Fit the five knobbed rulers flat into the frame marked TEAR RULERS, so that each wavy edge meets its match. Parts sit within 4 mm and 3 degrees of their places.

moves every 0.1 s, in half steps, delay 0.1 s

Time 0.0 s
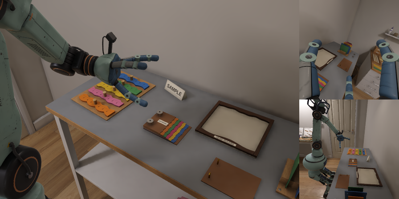C536 R495590403596507475474519405142t500418647i571541647m429541647e422523360

hold
B501498499
B504493498
B507486495
B511480493
B514474491
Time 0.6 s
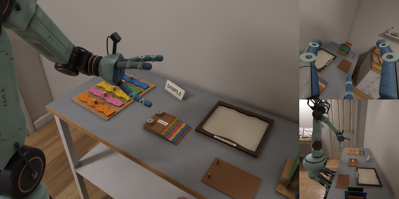C536 R500590402596507474473519406142t500418647i571541647m429541647e426523359

B516470490
B517468489
B517466488
B518466488
B517468489
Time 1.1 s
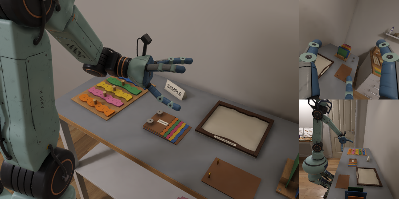C536 R521590398595507470469519407142t500418647i571541647m429541647e444523358

B516470490
B513475491
B510481493
B507487495
B504493498
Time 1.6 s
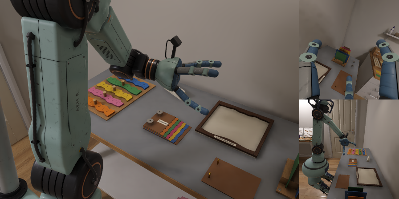C536 R539590393594507467466519408142t500418647i571541647m429541647e461523356

hold
hold
hold
hold
hold
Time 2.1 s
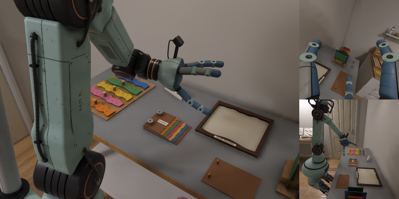C536 R539590393594507467466519408142t500418647i571541647m429541647e463523356

R499502502503500499500t500507500i494497500m506497500
R499504506509500500500t500512500i490494500m510494500
R499510513518500500500t500511500i490494500m510494500
R499516517527502499500t500509499i491495499m509495499
R496522527538504498500t500506500i491495500m509495500
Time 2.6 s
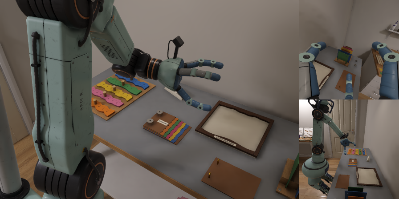C536 R539592395594510467466528410124t500430647i560535647m440535647e464523357

R495526535550504497500t500505500i490495500m510495500
R493530539557506496500t500505500i490494500m510494500
R491532542561508497500t500507500i490494500m510494500
R490534544562510500500t500508500i490494500m510494500
R488534545563512498500t500508500i490494500m510494500
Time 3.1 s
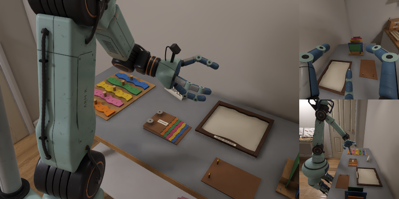C536 R537600405592524470462568437095t500440647i546527647m454527647e465524362

R485534546563512498500t500508500i490494500m510494500
R484534548562514500500t500508500i490494500m510494500
R482532547561516502500t500509500i489494500m511494500
R480532548561518502500t500511500i489494500m511494500
R478532547561520502500t500512500i494496500m506496500
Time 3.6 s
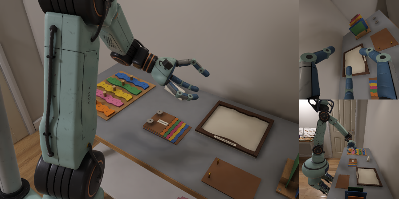C536 R533610418588540476457590491064t500453647i531518647m469518647e466526369

R477532549558522503500t500512500i495497500m505497500
R475532550558524503500t500512500i497498500m503498500
R475530550560526504500t500503499i495497498m505497498
R473522549559526506500t500511496i483490493m517490493
R470512550557526507500t500504499i496498499m504498499
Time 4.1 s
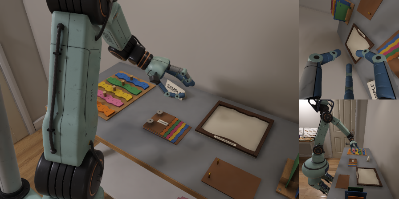C536 R526618432582554482460577549041t500468646i523513646m477513646e467529376

R468506549556528508500t500514496i486492494m514492494
R467504551556532508500t500499502i508505503m492505503
R466502550553532509500t500498502m492505503
R464502549550532510500i511506504
R463504551552534511500
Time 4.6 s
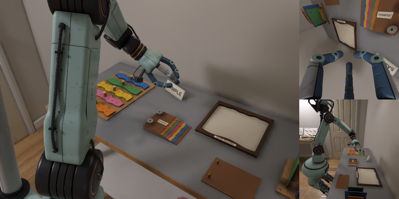C536 R516620446574567491477538590033t500474646i520512645m479512646e466530379

R463504551551536513500
R461504550549536514500
R457506550549538514500
R456508552548540516500
R456510552546540515500
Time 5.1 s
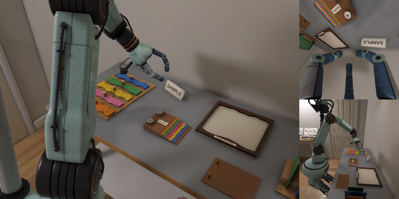C536 R505622460563577501510491599038t500473646i524513646m477514646e464531383

R455512550545540517500
R452514551544542518500
R450516550544544520500
R450520550541544521500
R450524550538544522500
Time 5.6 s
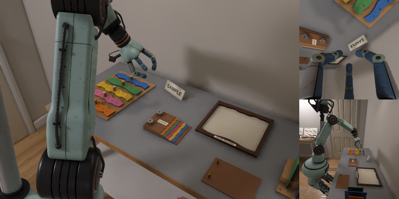C536 R491626474552585511551459576038t500473646i524513646m477514646e462534388

R449528549537544524500
R449532547537544524500
R449536547536546526500
R447542548534546527500
R445544547533546529500
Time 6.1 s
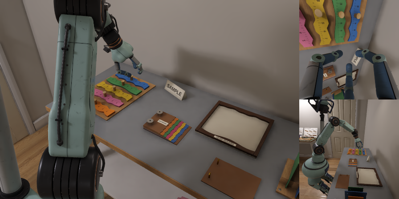C536 R477635488539590521585456531038t500473646i524513646m477514646e460539396

R447544544529544527500
R452542537526542525500
R461534531521534521500
R469524523517526517500
R482512516510516511500
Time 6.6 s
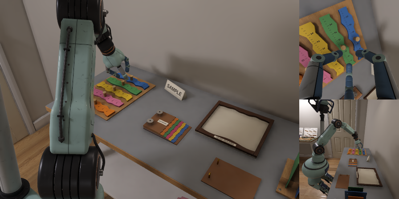C536 R464645498528591530596475488038t500473646i524513646m477514646e457545404

R489506508506508507500
hold
hold
hold
R501504503t500505500i496498500m504498500
R502510505500498500500
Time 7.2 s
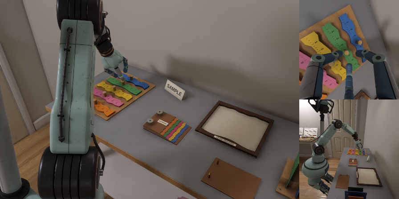C536 R462647500526591532596479481038t500473646i524513646m477514646e457546405

R503518508t500505500i496498500m504497500
R503526508500498500500t500505500i496498500m504497500
R501530507t500505500i496498500m504497500
R502530505t500505500i496498500m504498500
R501528503t500505500i496498500m504498500
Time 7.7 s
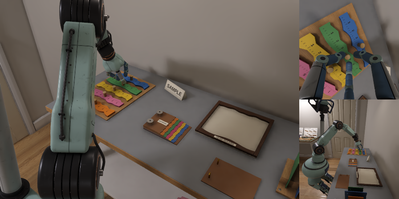C536 R462653502525591532596480483023t500481646i518510646m483510647e457549408

R500524500t500505500i496498500m504498500
R498516499t500505500i496498500m504497500
R500510500t500505500i496497500m499500500
Rt500501500i496497500m499501500
Rt500504497i493496496m508496496
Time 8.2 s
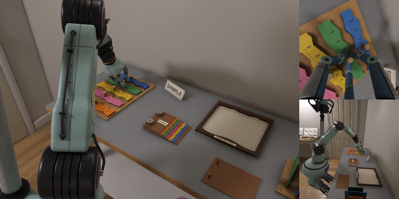C536 R462657502525591532596480483014t500488647i514508647m486508647e457551410

Rt500510495i487493492m516491492
Rt500510495
Rm513492493
hold
R500500500t500510495i487494493
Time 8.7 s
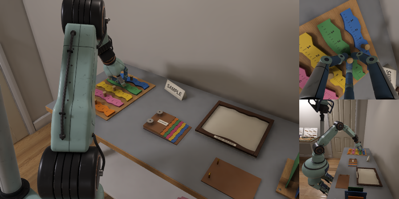C536 R462658502525591532596480483010t500488646i512507646m488507646e457551410

R500494500i487494492m514491492
R500486500
R500468500
R503452499i489495494m514490491
R514438489501498503500t500510494
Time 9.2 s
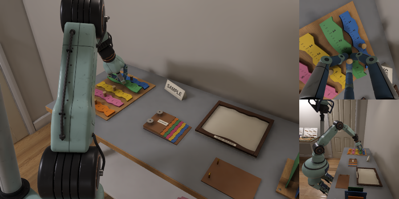C536 R462653502525591532596480483009t500489646i510506645m488507646e457550409

R529436476502498505500
R551444457504498506500
R572458441505498509500t500511494i488494493m515489490
R587474428505496509500m516489490
R594488420505496509500t500512494
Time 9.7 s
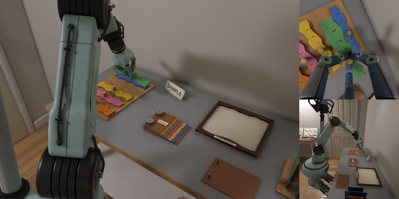C536 R475638492519591536598486484009t500489645i510506645m488507646e463539396

R595498419504498506500
R594500420503498504500
R596500421501498498500
R596500421500500496500t500513493i486493492m518487488
R594500420497502492500
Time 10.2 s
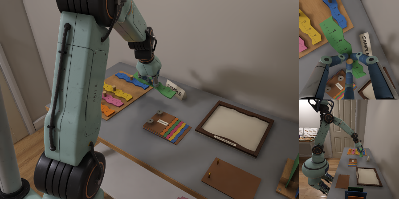C536 R501638470515591539598489486008t500489645i510506645m488507646e470530379

R595500419493502490500i486494492
R594500422493500490500
R595500423491500491500
R595500423485502493500
R596500421482502496500
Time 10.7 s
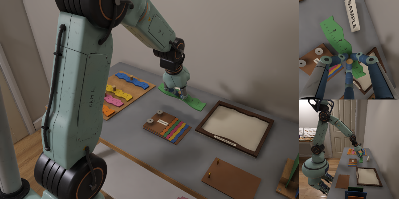C536 R528638448522591534597482486008t500489645i510506645m488507646e473528370

R598500422479500501500
R598500422477500507500
R597506424477500511500
R594518427480500515500t499513493i487494493m517486488
R580532438483500517500
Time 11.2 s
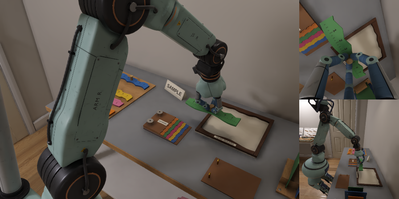C536 R554639427517597517598485489008t500489645i510506645m488507646e482531371

R562544452486498516500
R538548471490498511500
R519546487493500506500
R506532496
R500518500
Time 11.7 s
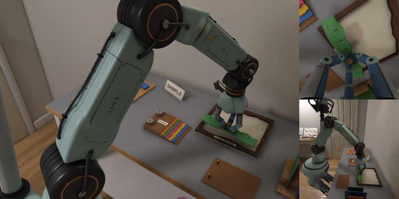C536 R565650417505600508599495491008t500489645i509506645m487506646e498540375

R500508500500500500500
hold
R500500500t499513493i488494493m518487487
Rt499513493
Rt499513492
Rt499514492
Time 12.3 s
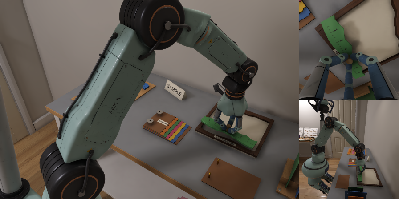C536 R565652417506600508599495491008t500489645i510506645m488506646e499541376

R503502499500496500500t499514493i489494494
R505506498499488497500t499513493
R507510499499486497500t499513493
R505512498502490501500t499514493m519486487
R504512500t498514493
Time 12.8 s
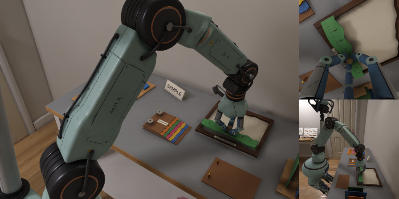C536 R566653417506600508600494498008t500489646i510506645m488506646e500541376

R503512499504500502500t498514493
R500510500t499510495i495497498m513490492
R501506498t499510495
R501504498t499510494m515489490
R503504499498500499500t499510495
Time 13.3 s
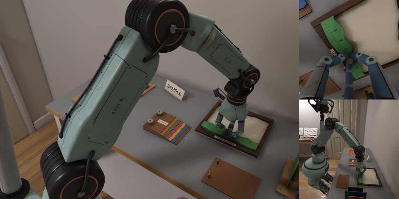C536 R567656417505599510600495499009t500489646i511506646m488507646e502542376

R501504498496500498500t499510495
R500506500495500496500t499510495
R498508499496500494500t499510495
R496506498t499510495
R495504497t499510495
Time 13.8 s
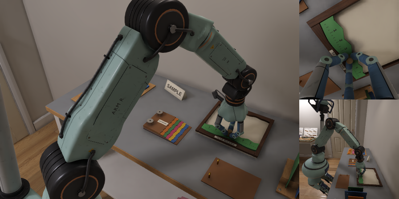C536 R567658416508599507600492499009t500489646i511506646m488507646e502543377

R496506498t499510495
Rt499510495i494497497m514488490
R500504500t499510495i493497496m515488490
Rt499511494i491495495m516486489
Rt499513493i489494494m518486487
Rt498513492i488494493m518485486
Rt499507497i494497497m510492494
R500502500t500499500i500500501m500500501
R500500500t500498500i502501500m498501500
R500500500t500496500i504502500m496502500
R500498500t500488500i509505499m491505499
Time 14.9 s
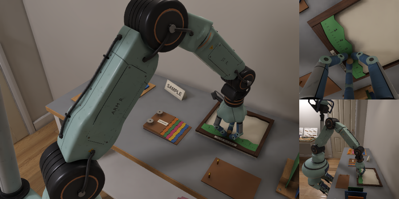C536 R566658416508599507600492499012t500487646i512507646m487508646e501543377

Rt500485500i512507500m488507500
R502494501t500489501i509505501m492505501
R502488501m496502501
R497476501500498500500
R495460502501496498500
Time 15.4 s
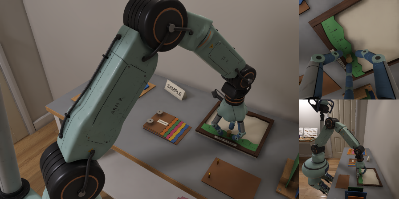C536 R567656416508599507600492499038t500473647i523513646m476514647e501542377

R485446513502484492500
R466438530504468486500
R442438548506452478500
R420450562509438471500
R405468571510432469500
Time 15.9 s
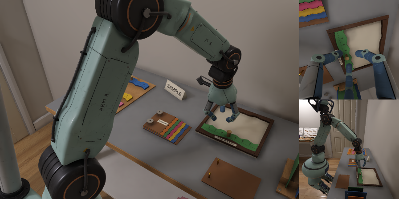C536 R555640426520596517591475533038t500473647i523513647m476514647e484531371

R398484572510430469500
R395494570506430474500
R392498566499432479500
R390502561494432484500
R386502559492430485500
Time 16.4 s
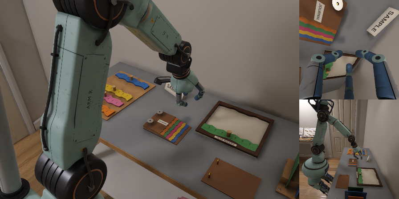C536 R529637444526591533551458575038t500473647i523513647m476514647e473527367

R387500553491432487500
R381500551491432487500
R381502546493432486500
R381502542493430486500
R380502535494430484500
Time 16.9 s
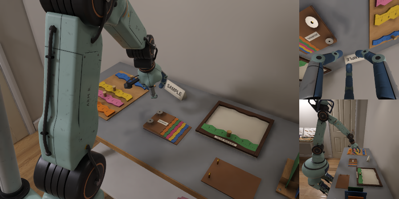C536 R497637457516590540489461592038t500473647i523513647m476514647e468526367

R377502531494432484500
R379502527492434483500
R379504523488434479500
R380512517484434473500
R377524513480434467500
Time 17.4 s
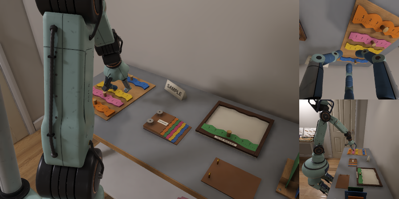C536 R464638465508592539429477567038t500473647i523513647m476514647e464526371

R388536509478438463500
R400542506478444463500
R423538504481454469500
R453526502487470481500
R480512500493484490500
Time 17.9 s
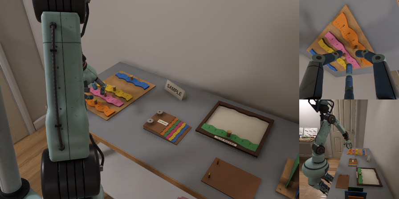C536 R437647466521594528404514524038t500473647i523513647m476514647e453532386

R494504499
hold
hold
hold
R502506496497500501500t500505500i496498500m505497500
R503512495
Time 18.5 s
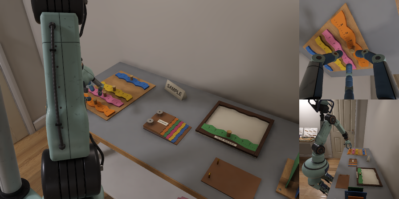C536 R436648466522594527403517519038t500473647i523513647m476514647e451534388

R501520494t500505500i496497500
R501526494t500505500i496497500m505497500
R502528496t500505500i496497500m505497500
R501526498t500505500i495498500m505497500
R500520500t500505500i495498500m505497500
